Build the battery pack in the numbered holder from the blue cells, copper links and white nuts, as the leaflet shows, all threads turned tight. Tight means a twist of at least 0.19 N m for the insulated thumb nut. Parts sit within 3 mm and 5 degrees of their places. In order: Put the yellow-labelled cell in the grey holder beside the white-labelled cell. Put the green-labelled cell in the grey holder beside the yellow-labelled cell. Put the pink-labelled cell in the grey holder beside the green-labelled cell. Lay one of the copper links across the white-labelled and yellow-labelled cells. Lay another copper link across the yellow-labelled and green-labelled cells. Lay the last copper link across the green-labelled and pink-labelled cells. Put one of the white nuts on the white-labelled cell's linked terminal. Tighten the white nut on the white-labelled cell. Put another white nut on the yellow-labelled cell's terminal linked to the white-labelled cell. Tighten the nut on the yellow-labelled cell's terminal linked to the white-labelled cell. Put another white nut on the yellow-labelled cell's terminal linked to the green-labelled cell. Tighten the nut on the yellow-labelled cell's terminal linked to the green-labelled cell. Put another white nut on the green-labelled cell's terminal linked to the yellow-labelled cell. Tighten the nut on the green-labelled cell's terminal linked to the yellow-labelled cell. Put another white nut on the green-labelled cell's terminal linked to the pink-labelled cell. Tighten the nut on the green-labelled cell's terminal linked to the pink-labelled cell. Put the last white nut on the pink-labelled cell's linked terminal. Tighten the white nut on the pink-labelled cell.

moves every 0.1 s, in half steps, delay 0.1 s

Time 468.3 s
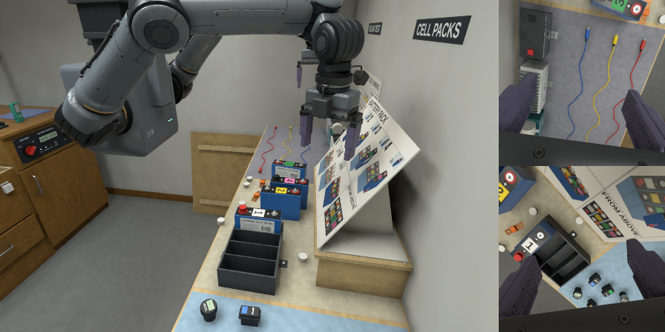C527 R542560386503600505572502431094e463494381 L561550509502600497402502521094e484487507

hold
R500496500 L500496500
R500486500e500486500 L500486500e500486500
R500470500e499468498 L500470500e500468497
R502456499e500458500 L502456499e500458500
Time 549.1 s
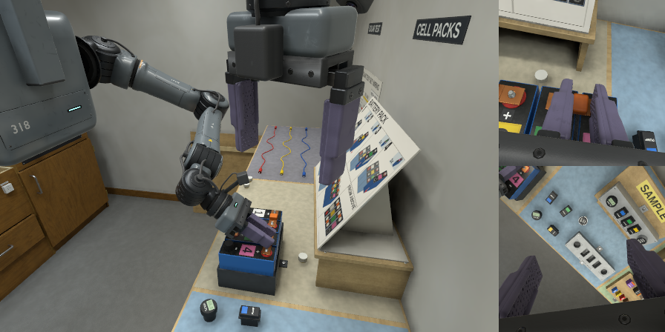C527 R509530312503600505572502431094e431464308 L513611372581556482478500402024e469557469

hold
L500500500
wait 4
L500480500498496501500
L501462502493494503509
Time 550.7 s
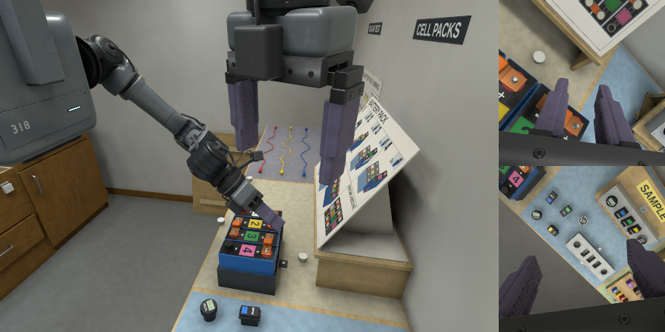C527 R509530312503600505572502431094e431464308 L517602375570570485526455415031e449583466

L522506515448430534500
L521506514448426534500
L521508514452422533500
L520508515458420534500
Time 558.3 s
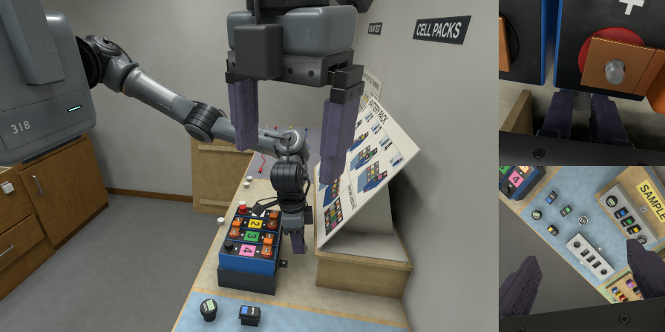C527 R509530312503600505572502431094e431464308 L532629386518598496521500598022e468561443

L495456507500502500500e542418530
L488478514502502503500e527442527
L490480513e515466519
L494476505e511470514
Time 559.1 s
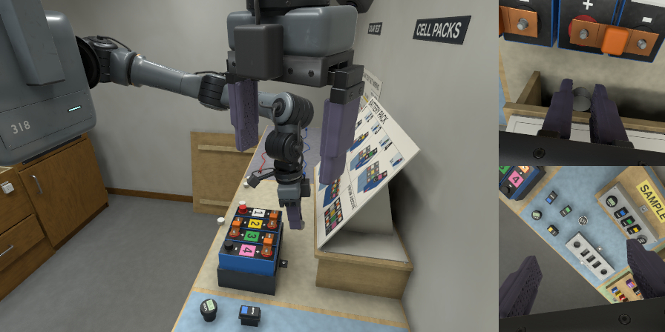C527 R509530312503600505572502431094e431464308 L530613389518598495524500597022e477540452

L457432542500514500500e512424575
L447444552501516502500e502428583
L448474550501516502500e496442572
L459512538500512503500e493464555
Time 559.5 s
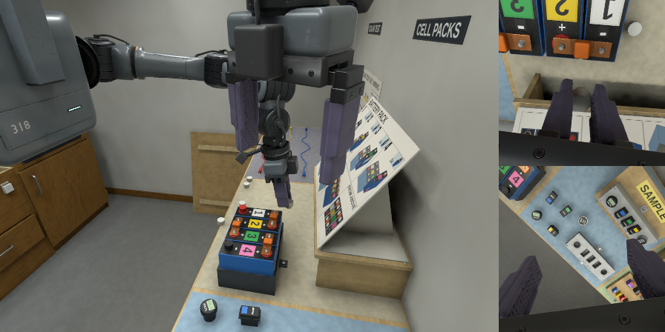C527 R509530312503600506572502431094e431464308 L521600397518598494533500594022e479526467

L473536524500508503500e496482527
L489544512500504500500e497492512
L498538504e500498500
Le500496500
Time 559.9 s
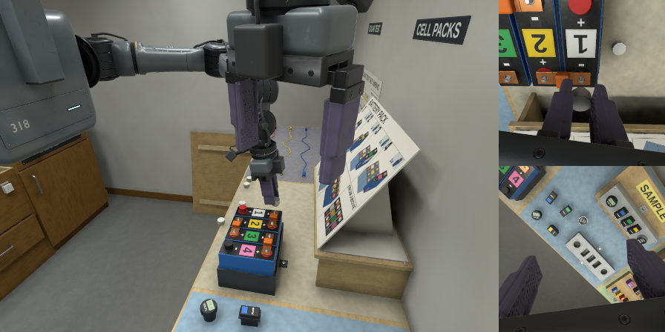C527 R509530312503600505572502431094e431464308 L515606403517598493539500592022e478521474

L502502499
hold
hold
L499500498500502500500
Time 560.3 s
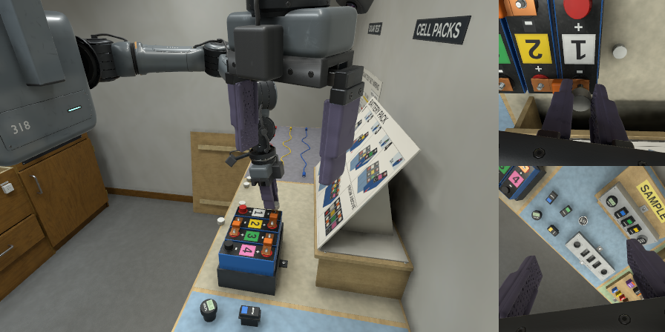C527 R509530312503600505572502431094e431464308 L515608403517598493539500592022e478520474

L499502498
L499506498
L499508498
L498508501
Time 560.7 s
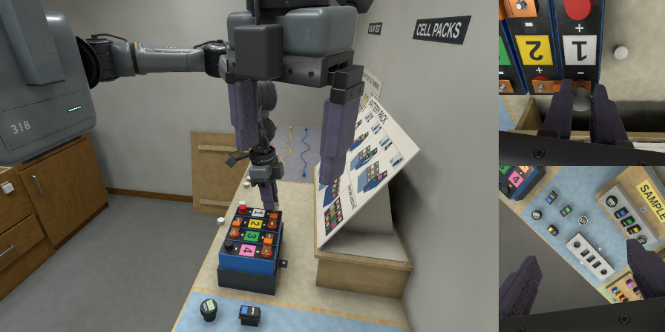C527 R509530312503600505572502431094e431464308 L515609403517598493540500592022e478521474

L498508501
L500508500
hold
hold
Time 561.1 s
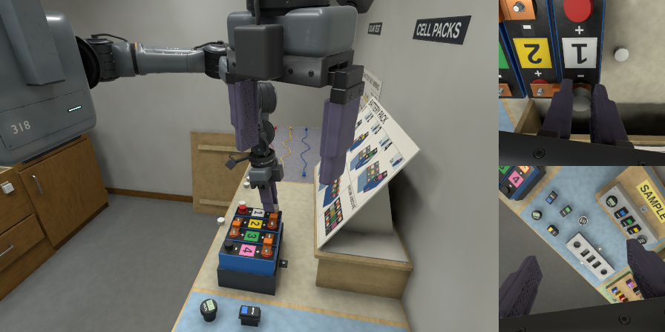C527 R509530312503600505572502431094e431464308 L515610403517598493540500592022e478521474

L500500500
hold
hold
hold
L500500500500500500510
L500500500500500500509
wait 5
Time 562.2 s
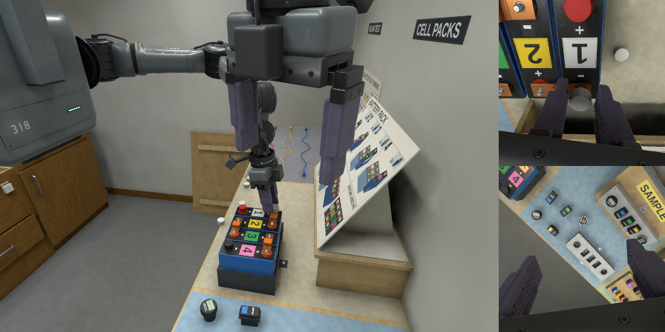C527 R509530312503600505572502431094e431464308 L515610403517598493540500592031e478521474

hold
L502484499502494506500
Re500500500 L506470498503488513503e507472474
Re499500498 L513472494508478522500e509458447
L515484496511474527500e509460428
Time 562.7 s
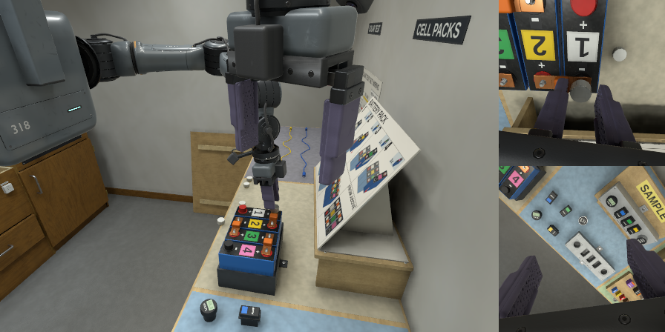C527 R509530312503600505572502431094e431464308 L515606403510599495534501594031e479519471

L509490493507482518500e505478452
Le502494486
hold
hold
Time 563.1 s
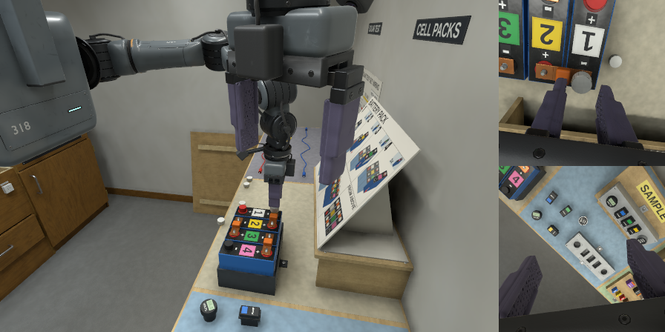C527 R509530312503600505572502431094e431464308 L517605402500600500523500597034e480514461

hold
hold
L500512500
L500524500e501504494
L500526500e500500490
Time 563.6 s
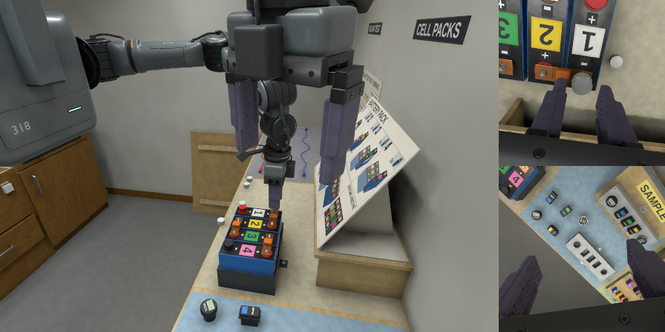C527 R509530312503600505572502431094e431464308 L517606402500600500523500597034e480514461

L501520502500498500500e501494494
L501512502
hold
hold
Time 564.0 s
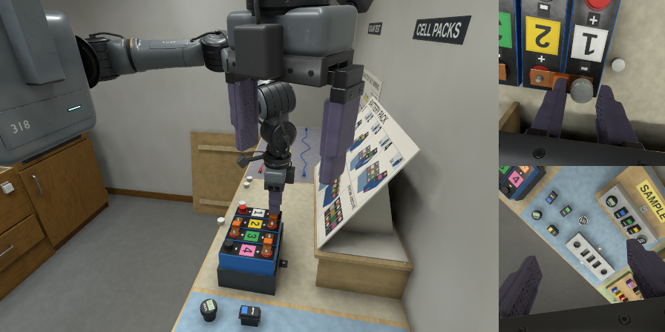C527 R509530312503600505572502431094e431464308 L517610402500600500523500597034e480514460

L498500501500500500483
hold
hold
hold
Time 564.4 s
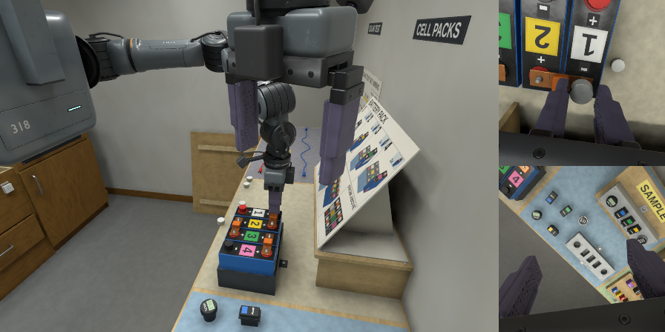C527 R509530312503600505572502431094e431464308 L517610402500600500523500597024e480514460

hold
hold
L500500500500500500492
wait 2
L501500502500548500500
L501502502500594500500
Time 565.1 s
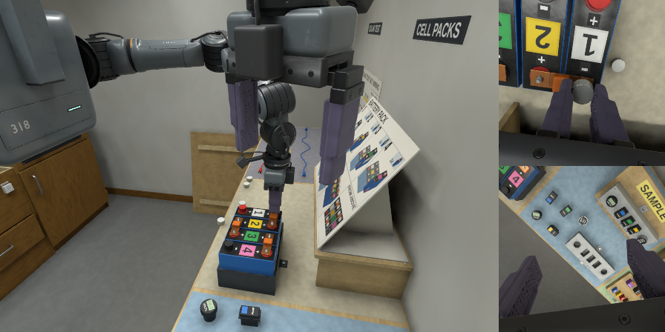C527 R509530312503600505572502431094e431464308 L517610402500600500527500596023e480514460

L501502502500610500500e498474488
L501502502500612500500
L501502502500612500500
L502502503500610500500e497474487
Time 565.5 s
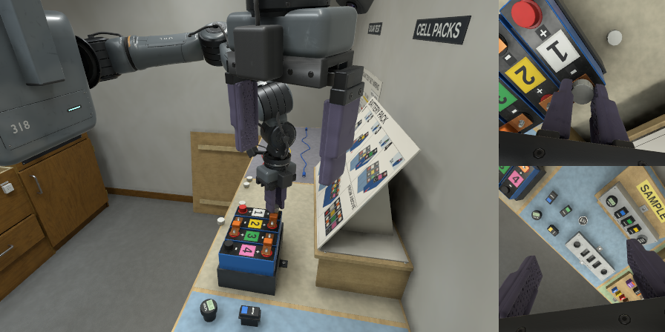C527 R509530312503600505572502431094e431464308 L517610402499600500594501535023e480508457

L504502502502612499500
L504502502500612497500e498486491
L504502502499612498500e500502500
L504502502499612498500e501508502
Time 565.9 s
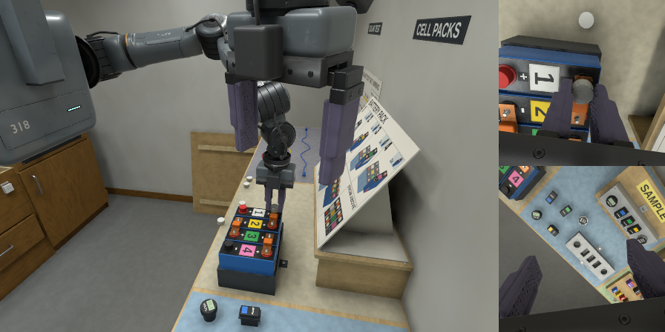C527 R509530312503600505572502431094e431464308 L517610402499600500593501463023e480504455

L504502502500612497500
L507502502500612497500e500500497
L506502501500612497500e500502500
L507502499499612498500e500502500
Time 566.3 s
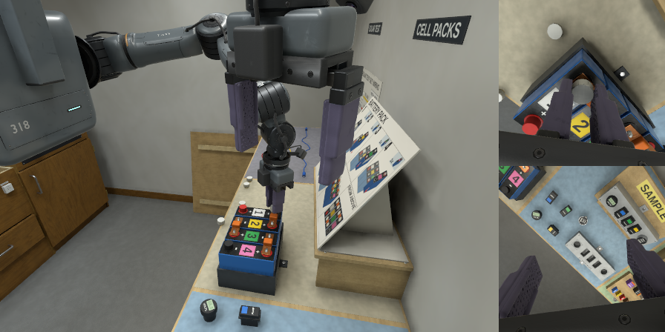C527 R509530312503600505572502431094e431464308 L517610402499600500534501406023e479504455

L507502499499612498500e501506502
L507502499498612497500e501504504
L507502499498612497500e500500503
L506502498499610498500e500502500
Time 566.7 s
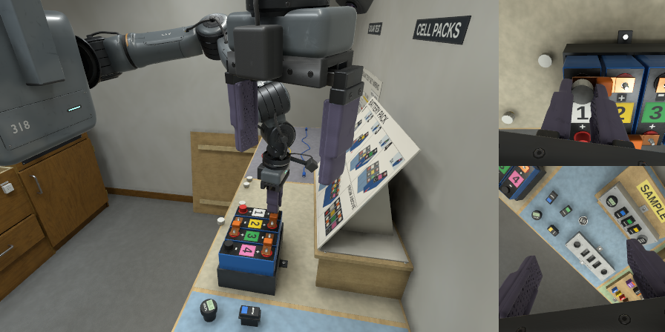C527 R509530312503600505572502431094e431464308 L517610403499600500452500413023e480504456

L506502498499612498500e500500500
L505502496499612498500e500498500
L505502496499612498500e500500500
L505502496497612500500e501506504
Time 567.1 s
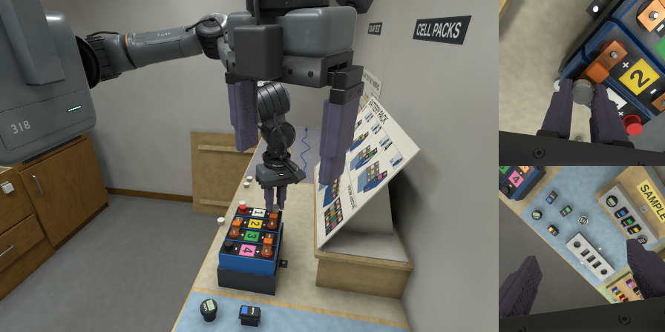C527 R509530312503600505572502431094e431464308 L517610403499600501402500478023e479504455

L505502496497612500500e500500503
L502502496499612498500e500502500
L502502496499612498500
L502502496497604500500
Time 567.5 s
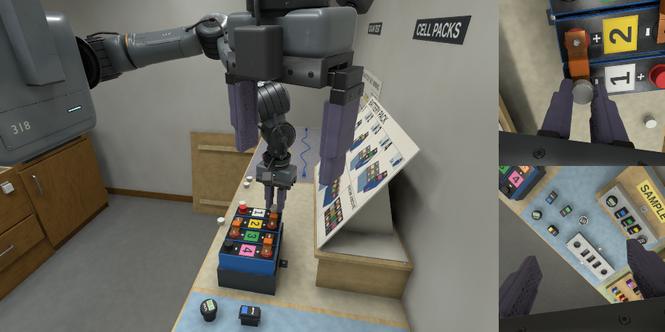C527 R509530312503600505572502431094e431464308 L517610403500600501419500558023e479504455

L500502497499566498500
L500502497
L500502497500504500500
hold
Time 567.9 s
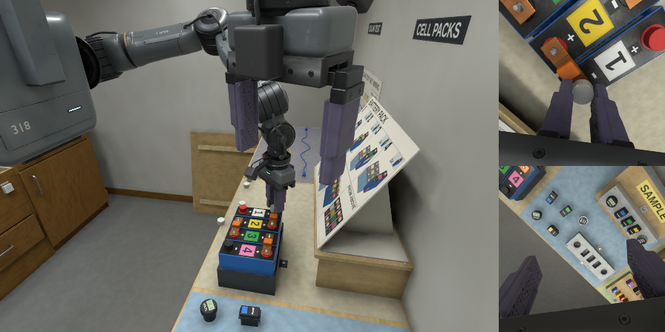C527 R509530312503600505572502431094e431464308 L517610403500600500448500585023e479501454

hold
L500500500500500500500
hold
hold
hold
L500500500500500500510
L500500500500500500508
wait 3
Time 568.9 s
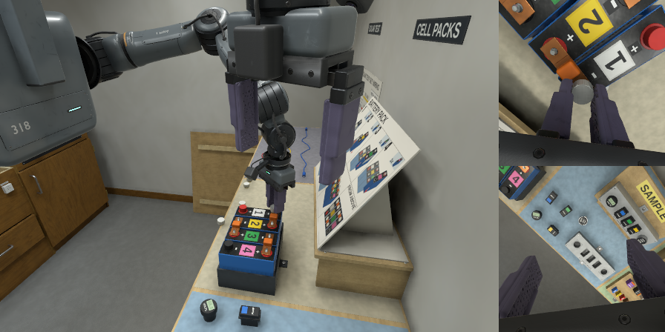C527 R509530312503600505572502431094e431464308 L517610403500600500448500586028e479501454

hold
L500500500500496500500
L500500497500458500500
L500502497499412498500
L502502499499388498500
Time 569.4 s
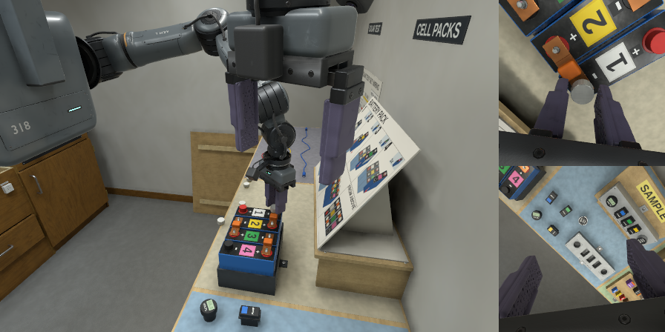C527 R509530312503600505572502431094e431464308 L517610402500600500438500578031e479502454

L501500502500382500500
L500500500498382501500
L500500500500382500500
L500500500500382500500
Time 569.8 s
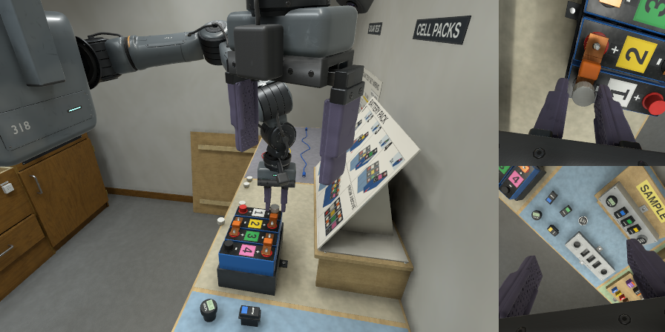C527 R509530312503600505572502431094e431464308 L517610402500600500400500503031e480509458

L500500500500382500500
L500500500500382500500e501510504
L502500499500382500500
L500500500500382500500e500500500
